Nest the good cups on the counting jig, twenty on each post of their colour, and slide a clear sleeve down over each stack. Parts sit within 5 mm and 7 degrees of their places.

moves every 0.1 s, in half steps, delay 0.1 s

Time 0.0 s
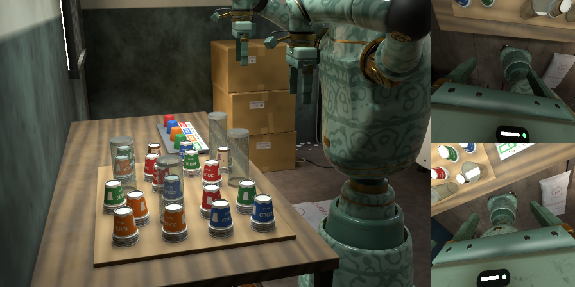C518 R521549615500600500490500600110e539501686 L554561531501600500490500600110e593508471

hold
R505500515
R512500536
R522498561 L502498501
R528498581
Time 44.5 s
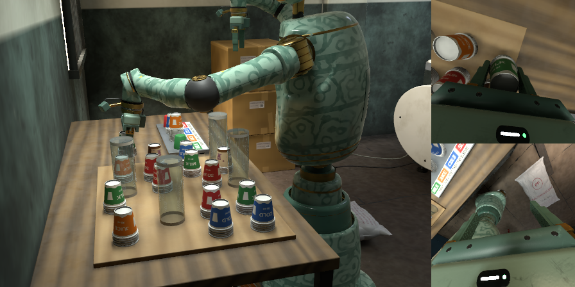C518 R523549713500600501526499597110e573511763 L431607581482598496478500598055e491554531

L557454566501520498500
L563470573501524498500
L568484577500526500500
L567492579500526500500
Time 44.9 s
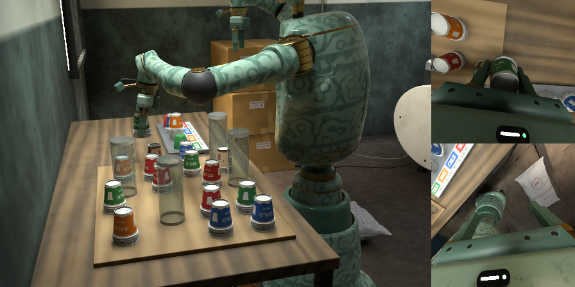C518 R523549713500600501526499597110e573511763 L443599595482598499494500600055e489551534

L569500580501524498500
L570502578501524498500
L567504575501524498500
L560506570501524498500
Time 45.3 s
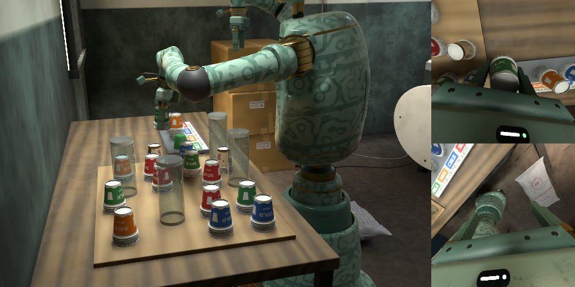C518 R523549713500600501526499597110e573511763 L458599611482598502512500599055e485552542

L548510556500520500500
L536514538500514500500
L520514519e497520514
L506512507e500518504
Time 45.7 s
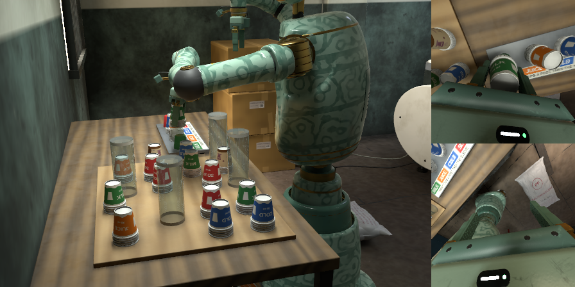C518 R523549713500600501526499597110e573511763 L467601622483598504525501597055e482554548

L500506500
hold
hold
L500514500
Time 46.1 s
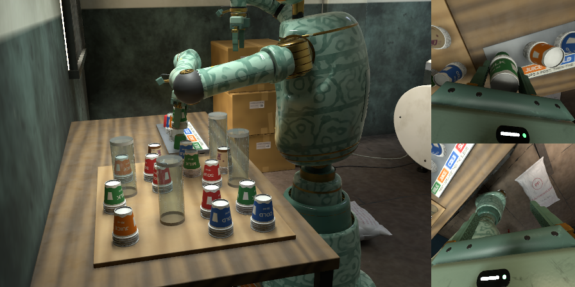C518 R523549713500600500526500597110e573511763 L468603622483598504525500597055e482555549

L499532502
L500556500
L503570499
L503566499
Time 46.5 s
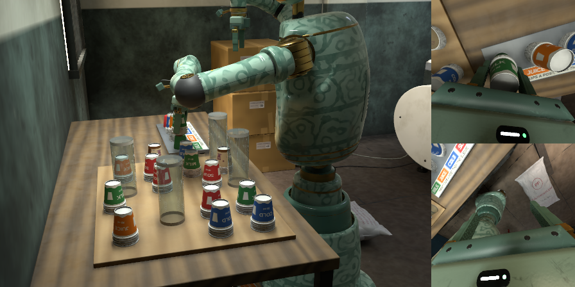C518 R523549713500600500526500597110e573511763 L467612622483599504525500597055e484562549

L500548500
L500528500
L503514499500500500514
hold
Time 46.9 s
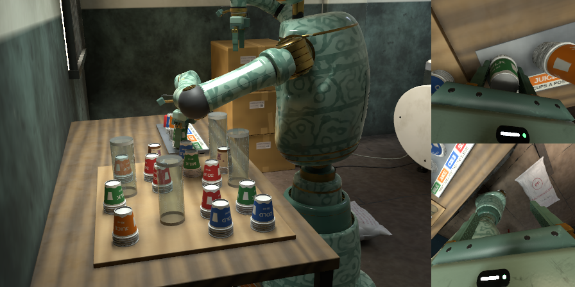C518 R523549713500600500526500597110e573511763 L467621623483599504525500597056e486566549

hold
hold
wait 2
L500472500
L499442497
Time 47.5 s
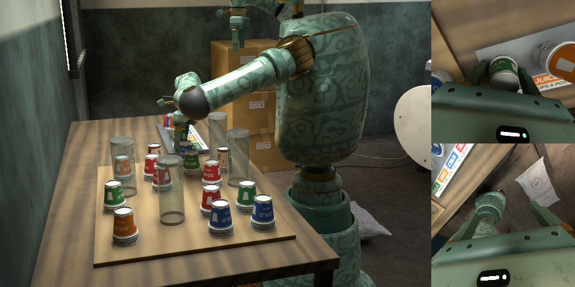C518 R523549713500600500526499597110e573511763 L468619622483599504525500597069e485565549

L497416490502502501500
L495400481500504500500
L490396466500506500500
L485404451500508500500
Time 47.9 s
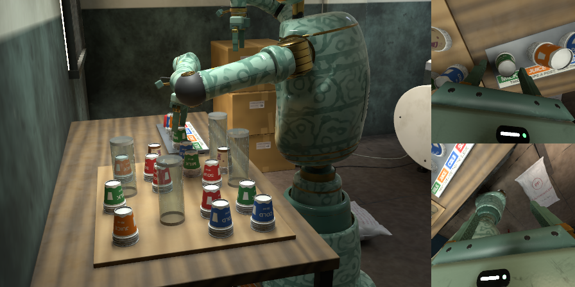C518 R523549713500600500526500597110e573511763 L466599618483598505527500596069e484553544

L481426430500512500500e524466441
L476448410498516499500
L472468398498518499500
L470478393500518500500
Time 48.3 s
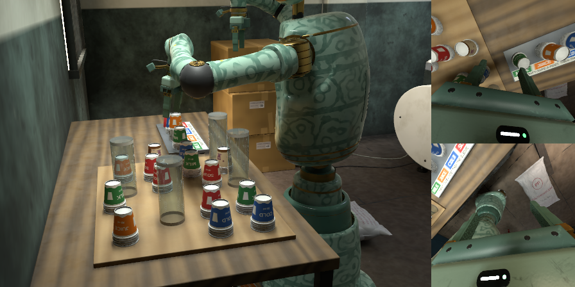C518 R523549713500600500526500597110e573511763 L461587601483598507538500593069e491547529

L470482388500518500500
L470482388498518499500
L471482391498518499500
L471480391498518499500
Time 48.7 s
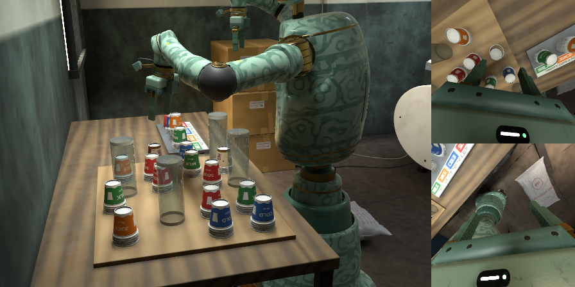C518 R523549713500600500526500597110e573511763 L455584577485598509550499586069e504546515

L471482391498518499500
L471482391499518502500
L471482391499518502500
L471482391498518499500
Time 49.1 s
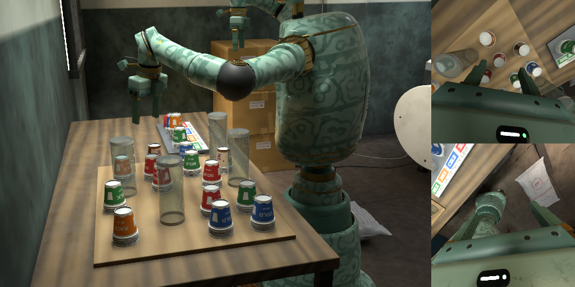C518 R523549713500600500526500597110e573511763 L448580554486598511562500579069e513544508

L471484391498520499500
L471490391497520501500
L472498389499518502500
L473512392499518502500
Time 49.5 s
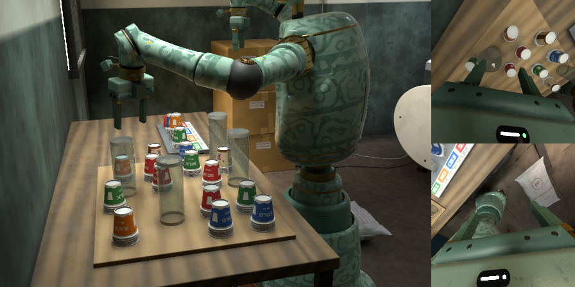C518 R523549713500600500526500597110e573511763 L442577530488598514573499569069e515543507

L474532399497516501500
L476552410497516501500
L481574430497512501500
L486588449497508501500
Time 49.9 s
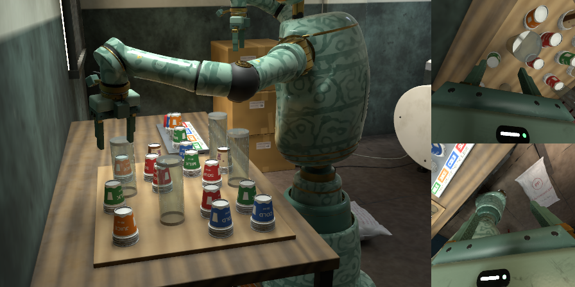C518 R523549713500600500526500597110e573511763 L436588511490598515580499560069e513546508

L492582471
L496568488497502501500
L499544497
L502520501
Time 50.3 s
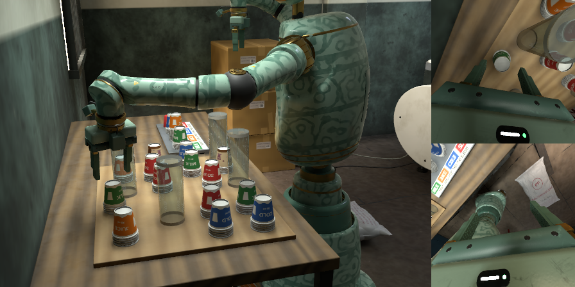C518 R523549713500600500526500597110e573511763 L435602507490598515581500558069e512550509

L502506501
hold
hold
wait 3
L501500503
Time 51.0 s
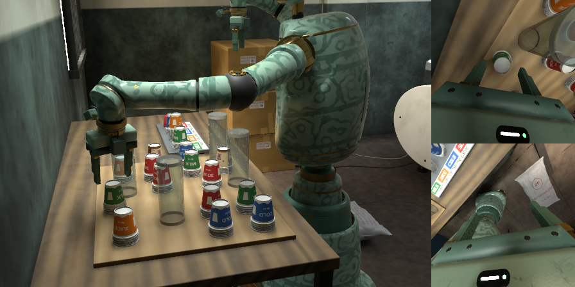C518 R523549713500600501526499597110e573511763 L435603507489598514581500558069e512550509

hold
L500498500
hold
hold
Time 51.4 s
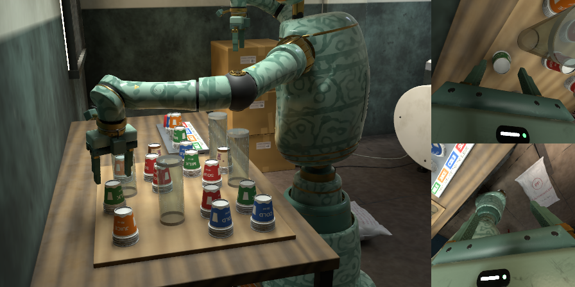C518 R523549713500600501526499597110e573511763 L435603507489598514581500558069e512550509

L498518499
L498542499
L498572499
L501588498
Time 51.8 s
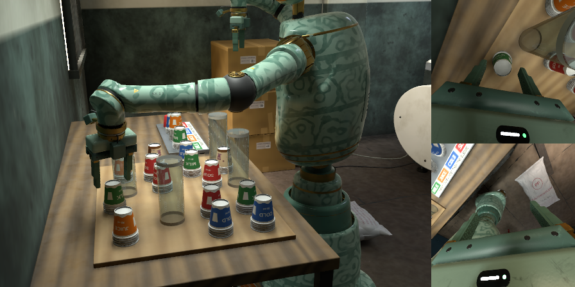C518 R523549713500600500526500597110e573511763 L434609507490598514581500558069e511553511

L503570499
L502536501
L500512500
hold
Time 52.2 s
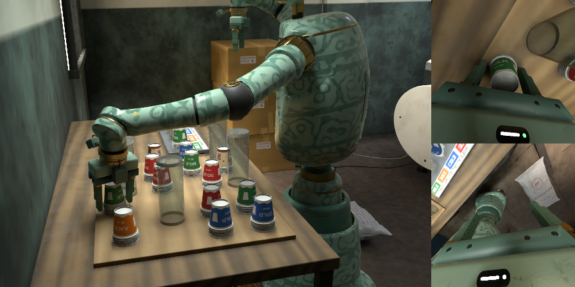C518 R523549713500600500526500597110e573511763 L434622507490598515581500558069e510557512

hold
L502498501498500499484
hold
L500498500500500500500
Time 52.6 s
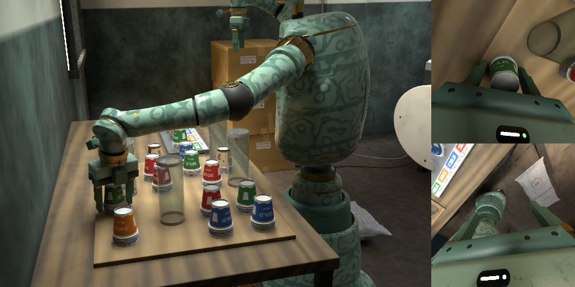C518 R523549713500600501526499597110e573511763 L434622507490599514581500558056e510557512

hold
hold
hold
L502474501
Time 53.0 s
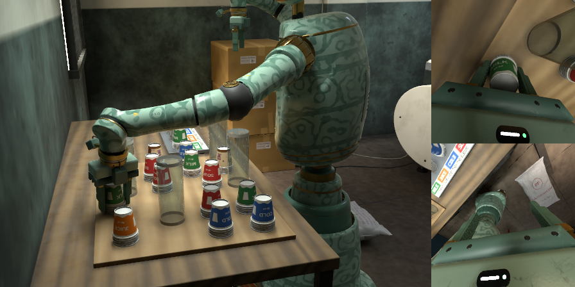C518 R523549713500600501526499597110e573511763 L434622507490598514581500558056e510557512

L502446501
L501418503
L502402505
L503392510
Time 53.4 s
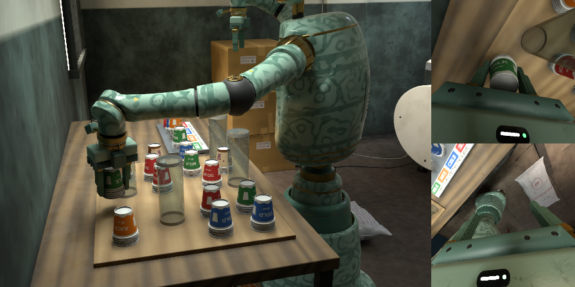C518 R523549713500600501526499597110e573511763 L435606508489599514581501558056e512552510

L503390514503498499500
L506392522503496499500
L509396532500496500500
L512412544500494500500
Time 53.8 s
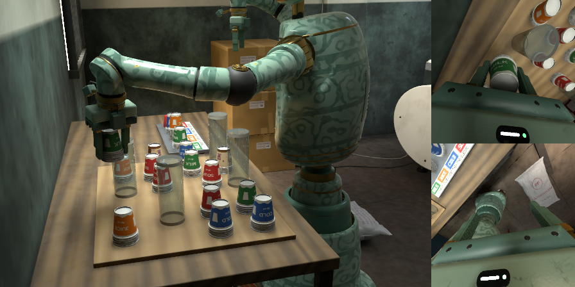C518 R523549713500600501526499597110e573511763 L436583512489598514580501560056e512546509

L514432555501492498500
L518464568501492498500
L521490580501492498500
L526508590503488499500
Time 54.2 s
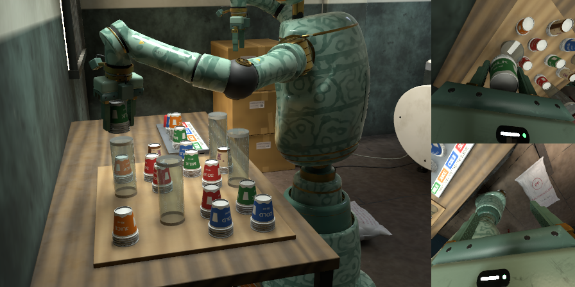C518 R523549713500600501526499597110e573511763 L440574526488599512576501565056e514543508

L528516600502486501500
L531518605502488501500e500498500
L530518607503488499500e491498505
L530518607503486499500
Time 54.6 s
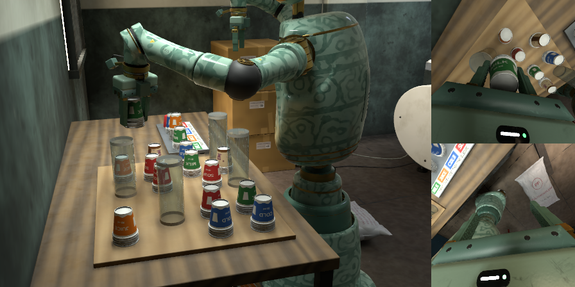C518 R523549713500600501526499597110e573511763 L446578548487598512569501572056e514543508

L530520607501486498500
L531520610501488498500
L531518610503488499500
L532518608503486499500
